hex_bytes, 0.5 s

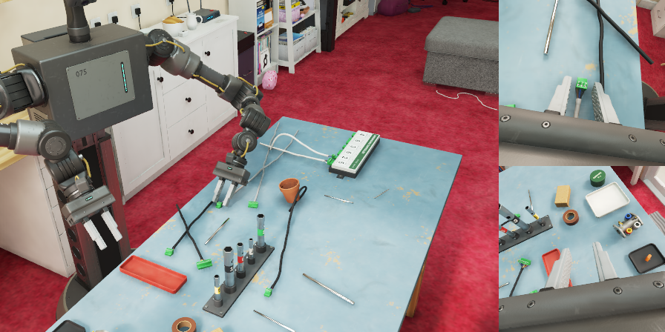R -346 766 927, 52 71 -48, -68 0 -74, 33. L -110 947 1335, -38 71 -60, -85 0 53, 32. Base. Camera 966, -1 52 85, 100 2 0

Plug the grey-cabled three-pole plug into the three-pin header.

800800800800800800B3A7F37FB80E800800800FFF800800800
